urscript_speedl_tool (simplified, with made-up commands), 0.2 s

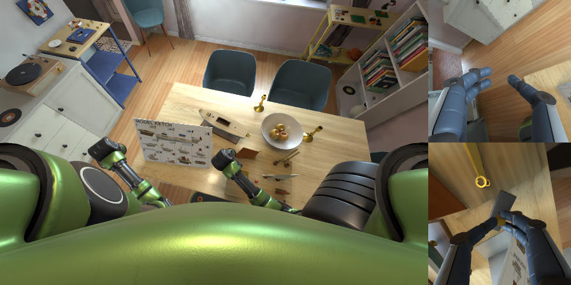R 76 826 228, 0 100 -6, -58 -5 -82, 4, tips 0 -11 145, 12 9 147, -12 10 147. L -552 727 227, -69 72 -9, 52 58 63, 27, tips 0 22 146, 12 -21 147, -12 -21 147. Base. Head 0 66. Camera 1732, 0 91 41, 100 0 0

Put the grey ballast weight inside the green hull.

right: speedl(in_tool([-0.147, -0.178, -0.059, -0.07, 0.04, -0.39]), a=5)
right: rq_move(255)
right: set_thumb([0.000, 0.000, 0.000])
right: set_index([0.000, 0.000, 0.000])
right: set_middle([0.000, 0.000, 0.000])
left: speedl(in_tool([0.000, 0.000, 0.000, 0.00, 0.00, 0.00]), a=5)
left: rq_move(200)
left: set_thumb([0.000, 0.000, 0.000])
left: set_index([0.000, 0.000, 0.000])
left: set_middle([0.000, 0.000, 0.000])
set_base([0.000, 0.000, 0.00])
set_head([0.00, 0.00])
